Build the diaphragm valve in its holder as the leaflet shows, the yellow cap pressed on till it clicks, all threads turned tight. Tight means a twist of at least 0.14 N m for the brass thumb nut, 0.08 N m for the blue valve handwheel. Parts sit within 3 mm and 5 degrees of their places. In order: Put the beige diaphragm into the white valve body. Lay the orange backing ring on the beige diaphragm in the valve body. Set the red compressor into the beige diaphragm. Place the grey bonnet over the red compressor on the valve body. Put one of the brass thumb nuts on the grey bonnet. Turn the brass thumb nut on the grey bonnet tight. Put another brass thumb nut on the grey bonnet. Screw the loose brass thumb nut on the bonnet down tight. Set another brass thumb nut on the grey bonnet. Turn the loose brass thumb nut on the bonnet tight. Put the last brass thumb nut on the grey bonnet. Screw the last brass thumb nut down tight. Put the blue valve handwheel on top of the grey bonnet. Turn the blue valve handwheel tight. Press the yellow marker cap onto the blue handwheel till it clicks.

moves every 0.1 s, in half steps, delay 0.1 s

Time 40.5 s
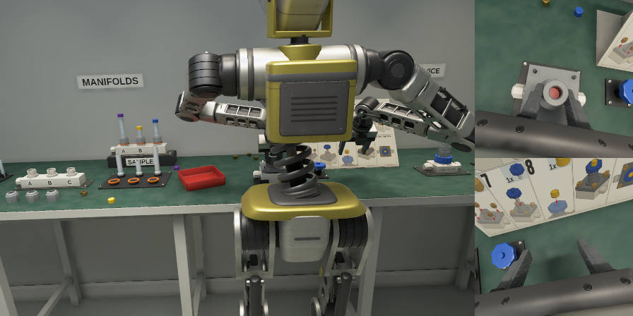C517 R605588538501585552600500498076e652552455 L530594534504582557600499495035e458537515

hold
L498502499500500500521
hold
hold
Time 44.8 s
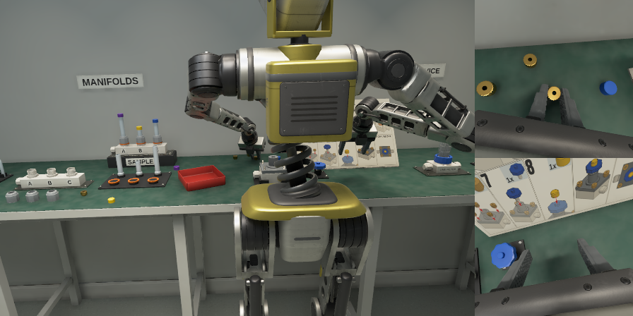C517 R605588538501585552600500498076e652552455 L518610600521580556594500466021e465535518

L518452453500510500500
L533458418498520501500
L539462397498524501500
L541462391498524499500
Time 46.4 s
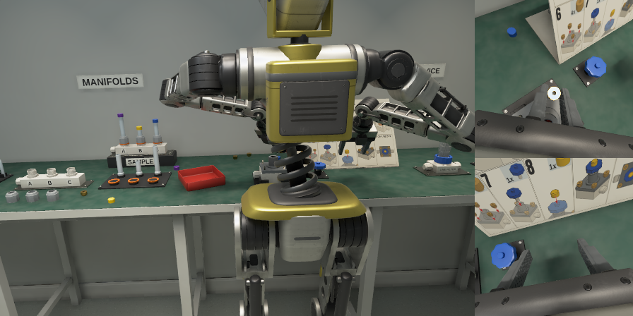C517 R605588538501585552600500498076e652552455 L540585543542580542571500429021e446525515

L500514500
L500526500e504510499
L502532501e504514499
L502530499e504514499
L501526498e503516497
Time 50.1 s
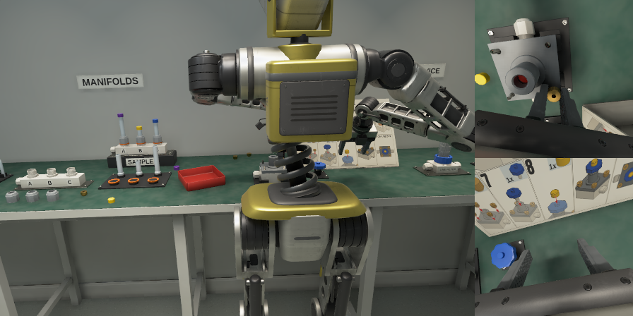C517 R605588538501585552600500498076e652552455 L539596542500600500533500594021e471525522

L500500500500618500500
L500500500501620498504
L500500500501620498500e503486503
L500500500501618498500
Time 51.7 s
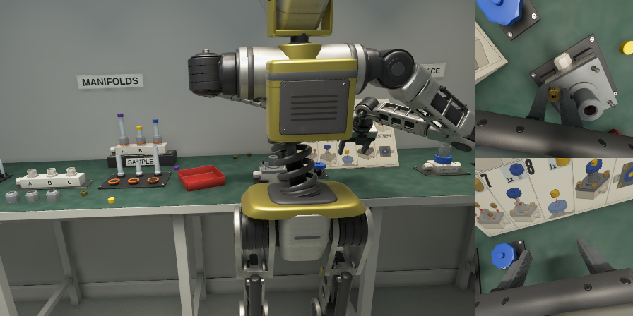C517 R605588538501585552600500498076e652552455 L539596542500600499423500436021e473519524

L500500500501618498500
L500500500501618498500
L500500500501618498500
L500500500500620500500
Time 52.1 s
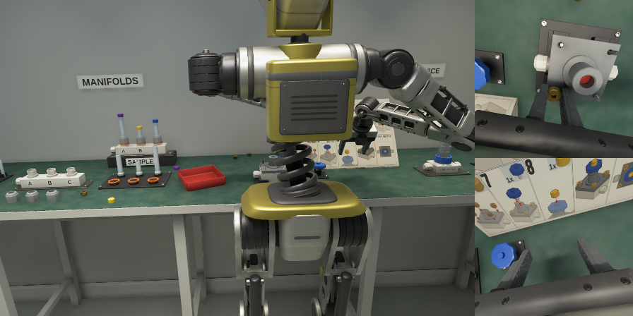C517 R605588538501585552600500498076e652552455 L539596542500600500402500519021e473518524

L500500500500620500500
L500500500501610498500
L500500500500568500500
L500500500500524500500
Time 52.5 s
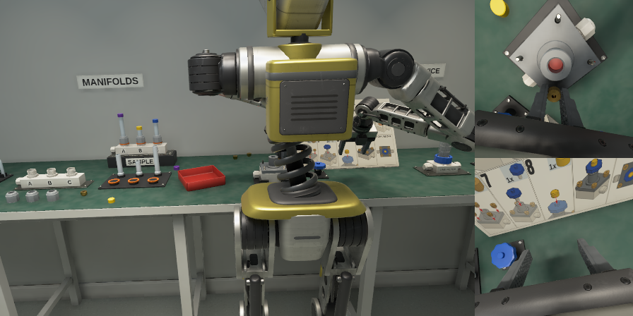C517 R605588538501585552600500498076e652552455 L539596542500600500447501585021e474517524

hold
hold
L500500500500450500510e504496501
L500500500500400500507
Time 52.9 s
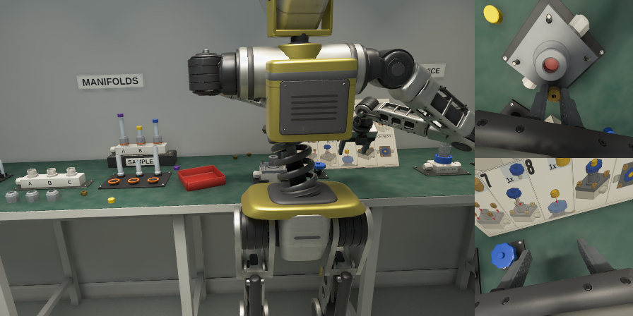C517 R605588538501585552600500498076e652552455 L539596542500600500447500585021e474517524

L500500500500382500500
L500500500500382500500
L500498500500382500500
L500500500500380500500
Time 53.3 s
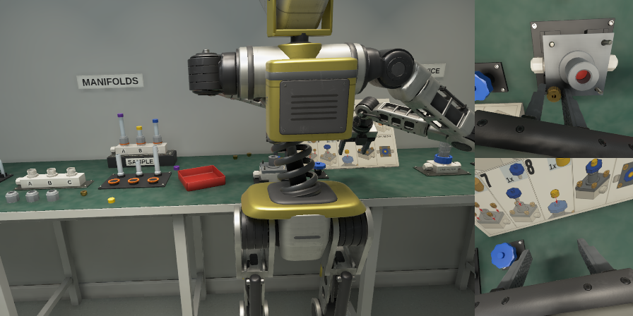C517 R605588538501585552600500498076e652551455 L539596542500600500403500525028e474517524

L500500500500380500500
L500500500498380499500e502502501
L500500500498382499500
L500500500500382500500
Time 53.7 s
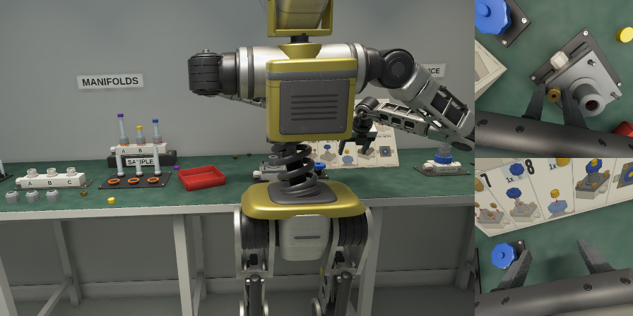C517 R605588538501585552600500498076e652551455 L539596542500600500428500431028e473518524

L500500500500380500500
L500500500499380502500
L500500500499380502500
L502500501500382500500
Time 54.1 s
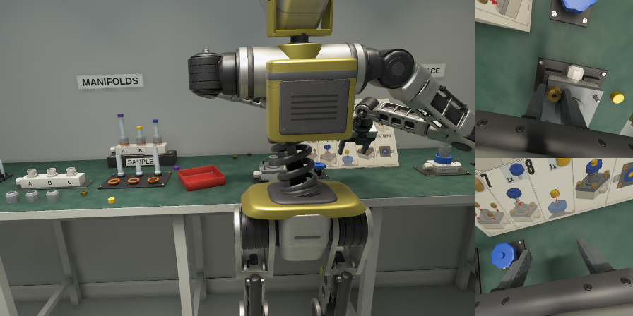C517 R605588538501585552600500498076e652551455 L539596542500600500509500400028e473519524

L500500500500382500500e498502499
L500500500500380500500
L500500500500380500500
L500500500500382500500
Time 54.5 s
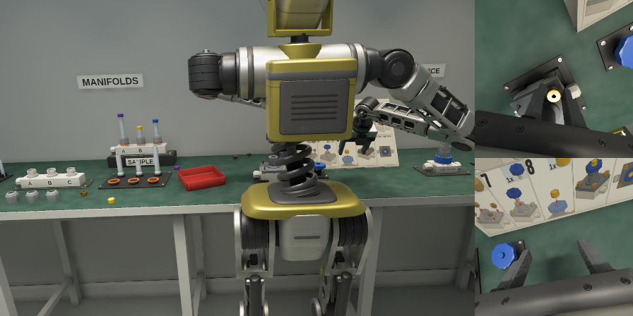C517 R605588538501585552600500498076e652551455 L539596542500600500576500436028e473520523

L500500500500382500500
L500500500500380500500
L500500500498380501500e500504500
L500500500498380501500
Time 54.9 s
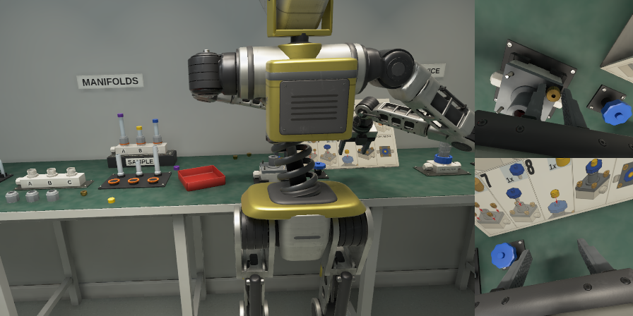C517 R605588538501585552600500498076e652551455 L539596542501600500598499519028e472523523

L500500500500380500500
L500500500500398500486
L500500500500480500500
L500500500500570500500
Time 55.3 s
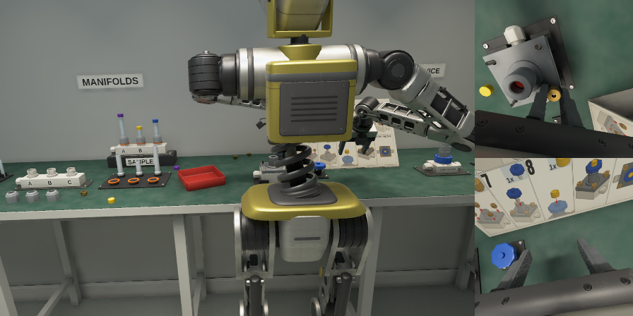C517 R605588538501585552600500498076e652552455 L539596542501600500549500587020e472524523

L500500500500612500500
L500500500502618501500
L500500500502620501500
L500500500500620500500
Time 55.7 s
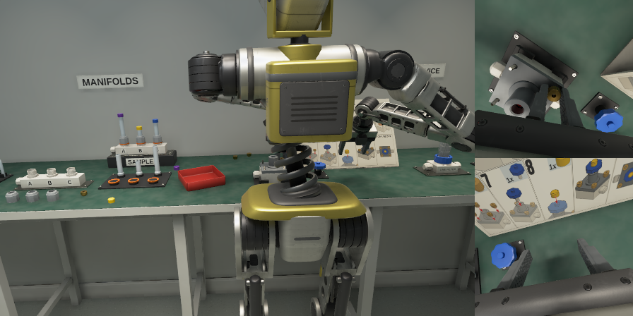C517 R605588538501585552600500498076e652552455 L539596542500600500597500526020e472523523

L500500500501620498500
L500500500501620498500
L500500500500618500500e503484503
L502500501500618500500
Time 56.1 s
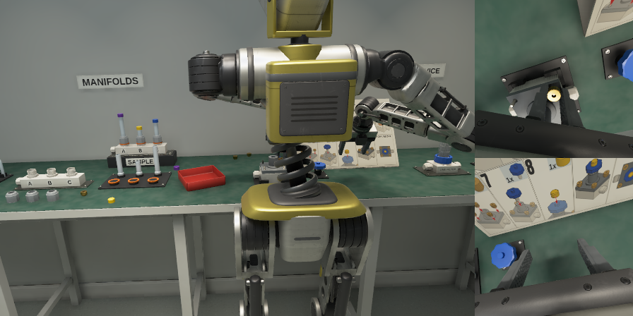C517 R605588538501585552600500498076e652552455 L539596542500600500586500449020e472521523

L502500501501620498500
L502500501501620498500
L500500500500620500500
L500500500500620500500
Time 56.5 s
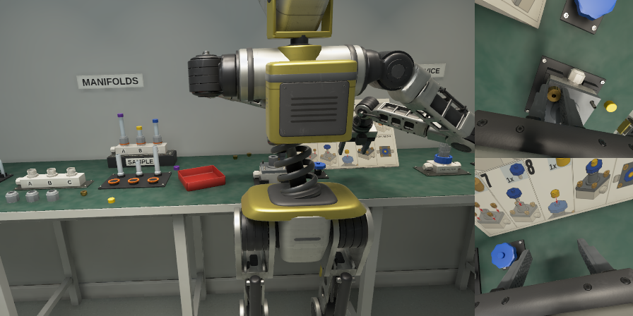C517 R605588538501585552600500498076e652552455 L539596542500600500514500401020e473519524

L500500500500618500500
L500500500500618500500
L500500500501620498500
L500500500501620498500
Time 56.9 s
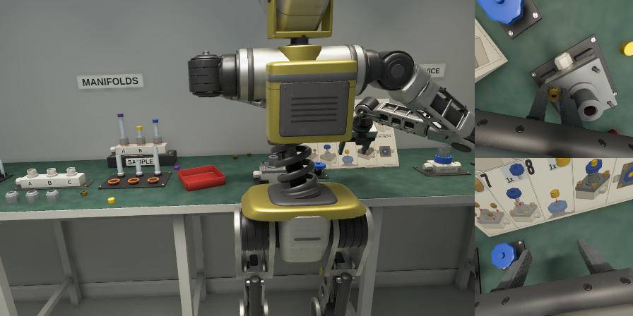C517 R605588538501585552600500498076e652552455 L539596542500600500424500435020e473518524

L500500500500620500500
L500500500500620500500
L500500500500620500500
L500500500500618500500
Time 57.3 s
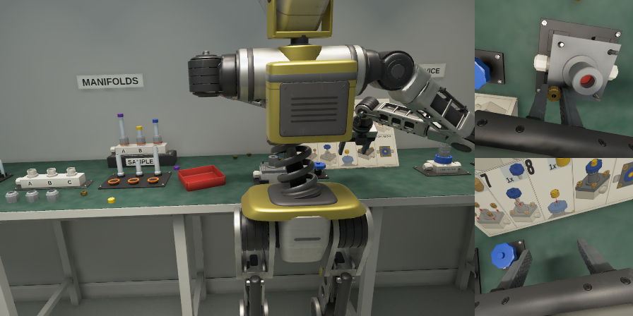C517 R605588538501585552600500498076e652552455 L539596542500600500400500508020e473518524

L500500500501618498500
L500500500501612498500e500492500
L500498500500570500500
L500498500500524500500
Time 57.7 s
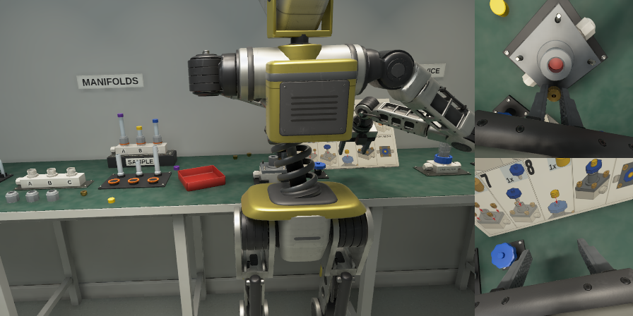C517 R605588538501585552600500498076e652552455 L539596542500600500447500585020e474517524

L500498500500504500500
hold
L500498500500492500510
L500498500500450500508
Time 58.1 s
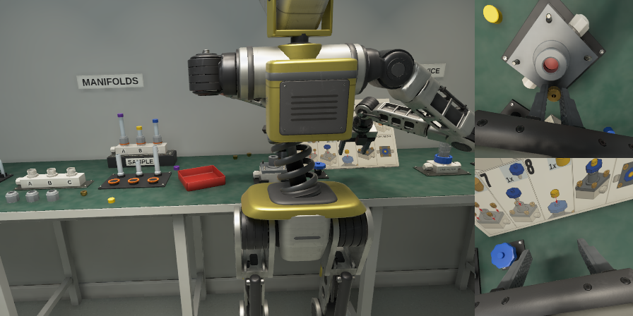C517 R605588538501585552600500498076e652552455 L539596542500600500451500587020e474516524

L500500500500406500500
L500502500500384500500
L498500499500380500500
L498500499500382500500
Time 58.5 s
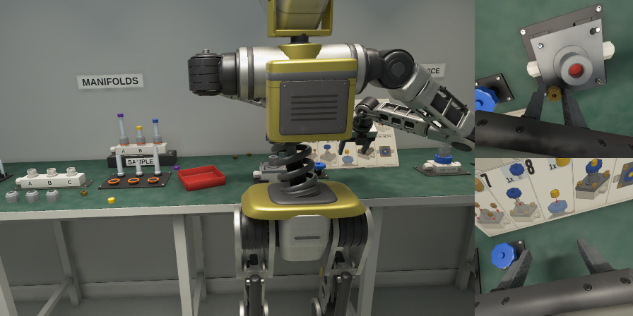C517 R605588538501585552600500498076e652552455 L539596542500600500406500535028e474517524

L500500500498382499500e502502501
L502500501498380499500
L500500500500380500500
L500500500499382502500
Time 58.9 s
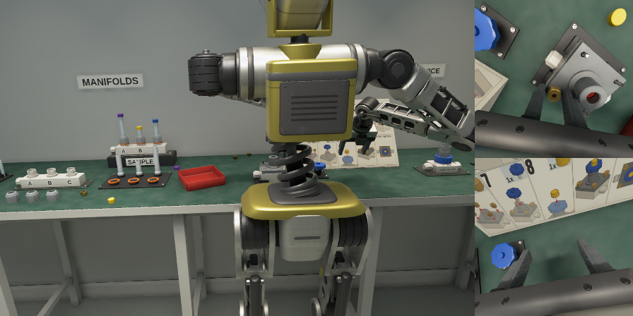C517 R605588538501585552600500498076e652552455 L539596542500600500414500449028e473518524

L500500500500382500500
L500500500500380500500
L500500500500380500500
L500500500500380500500e500502500
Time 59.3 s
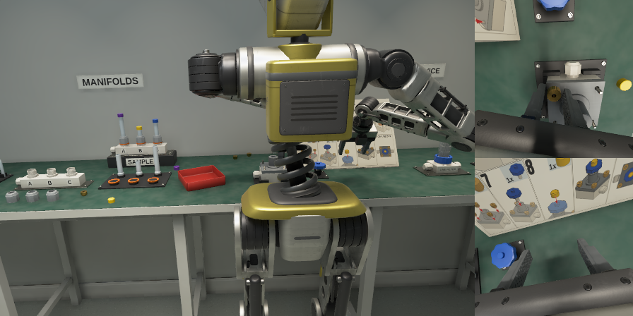C517 R605588538501585552600500498076e652552455 L539596542500600500486500401028e473519524

L500500500500380500500
L500500500500382500500
L500500500500382500500
L500500500498380499500
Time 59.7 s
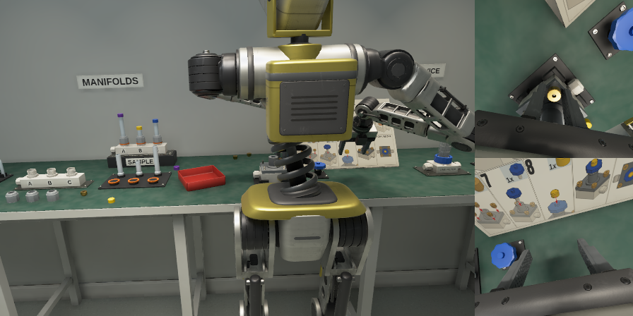C517 R605588538501585552600500498076e652552455 L539596542500600500560500420028e473520523

L500500500498380499500
L500500500499380502500e500500500
L500500500499382502500
L500500500500382500500
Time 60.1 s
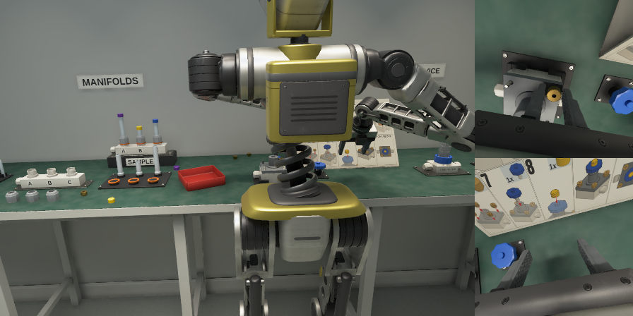C517 R605588538501585552600500498076e652552455 L539596542500600500600500508028e472521523

L500500500500380500500
L500500500500380500500
L500500500499398502486
L500500500500480500500
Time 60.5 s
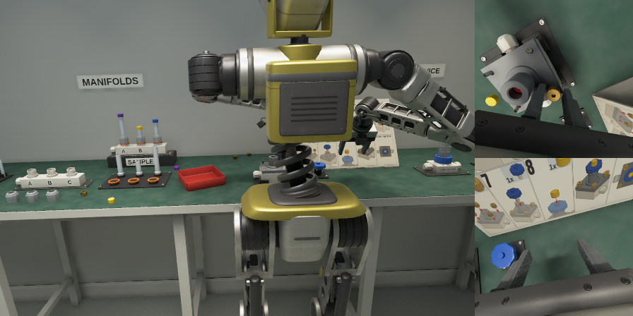C517 R605588538501585552600500498076e652552455 L539596542500600500557500582028e472523523

L500500500500568500500
L500500500500612500500
L500500500500620500500
L500500500500620500493
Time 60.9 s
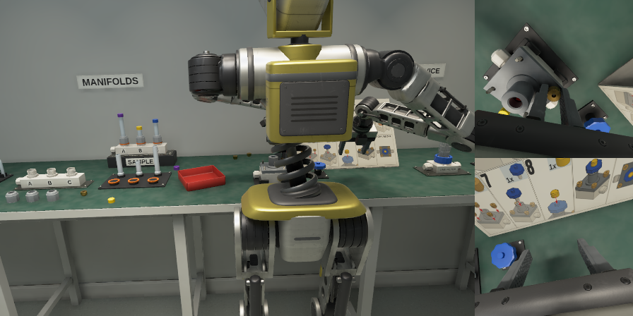C517 R605588538501585552600500498076e652552455 L539596542500600500589500546020e472523523

L500500500501620498504
L500500500501620498500
L500500500500618500500
L500500500500618500500e505484504
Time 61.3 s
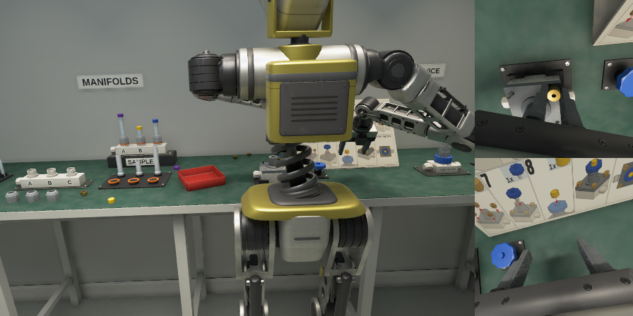C517 R605588538501585552600500498076e652552455 L539596542500600500595500470020e472521523

L500500500501620498500
L500500500501620498500
L500500500500620500500
L500500500500620500500
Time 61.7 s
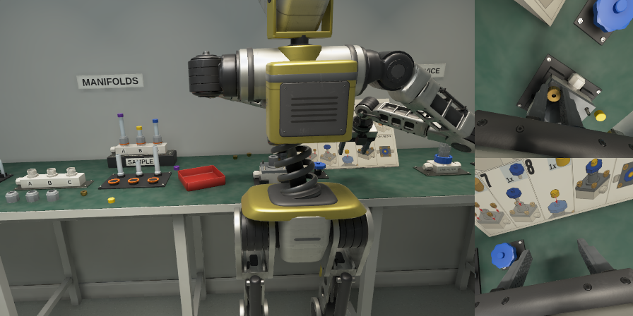C517 R605588538501585552600500498076e652552455 L539596542500600500525500403020e473519524

L500500500500618500500
L500500500500618500500
L500500500501620498500
L500500500501620498500
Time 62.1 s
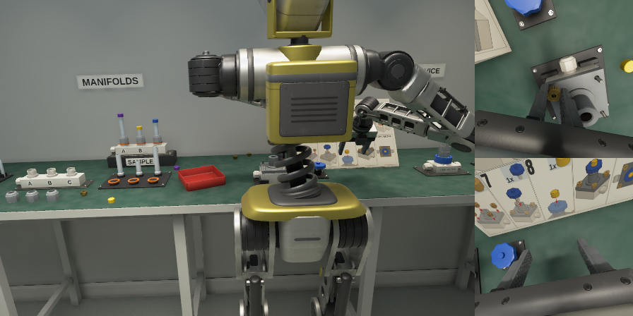C517 R605588538501585552600500498076e652552455 L539596542500600500441500420020e473518524

L500500500500620500500
L500500500500620500500
L500500500501620498500
L500500500501618498500
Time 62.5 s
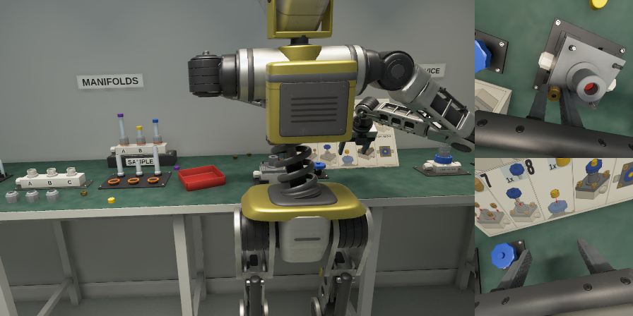C517 R605588538501585552600500498076e652552455 L539596542500600499400500497020e474518524

L500500500501618498500
L500500500500620500500e502488501
L500500500500612500500
L500500500500570500500
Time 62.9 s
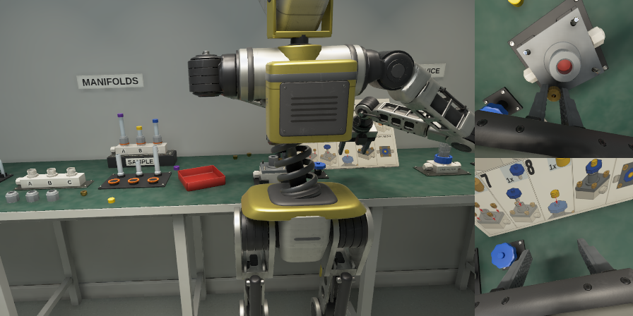C517 R605588538501585552600500498076e652552455 L539596542500600499427500568020e474516524

hold
L500498500500504500500
hold
hold
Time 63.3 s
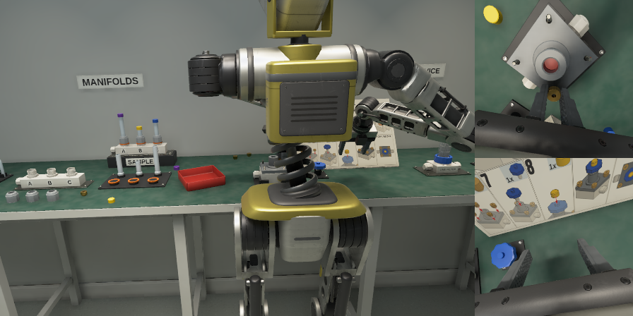C517 R605588538501585552600500498076e652552455 L539596542500600499451500587020e474516524

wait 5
L500496500500450500510
L500496500500400500508
L500498500500382500500
L500502500500380500500
